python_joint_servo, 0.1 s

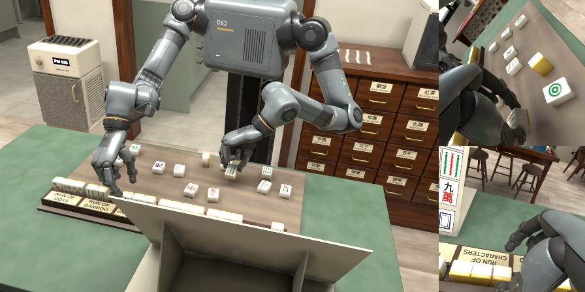R joints 38 17 -23 86 21 -74 49, 700 -89 88, 1 33 -94, 99 -15 -4, 26, tips 16 17 123, 26 75 125, 6 43 75, -13 40 66. L joints 7 35 -19 131 52 -77 -30, 474 116 66, 19 -2 -98, -32 94 -8, 11, tips 16 -27 123, 25 -65 125, 6 -44 67, -13 -40 59. Torso joints 613. Base. Camera 1302 377 675, -79 -29 -53, -37 93 5
right.servo_j([0.668, 0.301, -0.408, 1.493, 0.368, -1.295, 0.863])
right.gripper.move(0.026)
right.move_thumb(0.016, 0.017, 0.123)
right.move_index(0.026, 0.075, 0.125)
right.move_middle(0.006, 0.043, 0.075)
right.move_ring(-0.013, 0.040, 0.066)
left.servo_j([0.119, 0.610, -0.325, 2.286, 0.915, -1.352, -0.518])
left.gripper.move(0.011)
left.move_thumb(0.016, -0.027, 0.123)
left.move_index(0.025, -0.065, 0.125)
left.move_middle(0.006, -0.044, 0.067)
left.move_ring(-0.013, -0.040, 0.059)
torso.move(0.613)
base.move(0.000, 0.000, 0.000)

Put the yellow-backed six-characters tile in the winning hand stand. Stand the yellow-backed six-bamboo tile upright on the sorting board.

right.servo_j([0.668, 0.301, -0.408, 1.493, 0.370, -1.295, 0.862])
left.servo_j([0.243, 0.557, -0.362, 2.174, 0.945, -1.435, -0.371])
left.gripper.move(0.000)
left.move_thumb(0.018, -0.038, 0.121)
left.move_index(0.024, -0.054, 0.121)
left.move_middle(0.006, -0.044, 0.064)
left.move_ring(-0.013, -0.041, 0.057)
